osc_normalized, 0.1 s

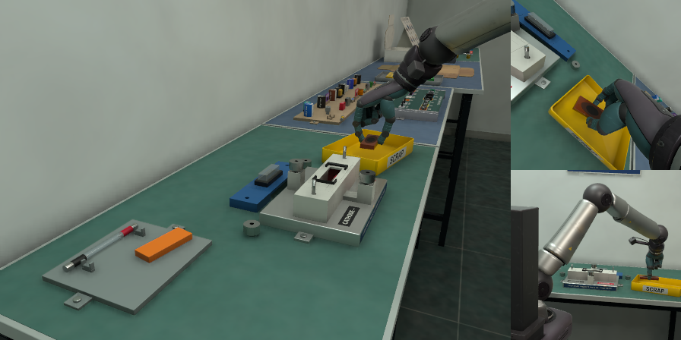R 612 -286 64, 0 0 -100, 98 19 0, 15, tips 15 25 124, 15 67 125, 7 45 62, -10 43 56, -22 41 51. Camera 269 613 346, 56 -75 -36, -80 -60 0

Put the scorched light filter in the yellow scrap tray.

[-0.002, 0.001, -0.063, 0.000, 0.000, 0.000, 1.00, 0.000, 0.000, 0.000, 0.000, 0.000, 0.000, 0.000, 0.000, 0.000, 0.000, 0.000, 0.000, 0.000, 0.000, 0.000]
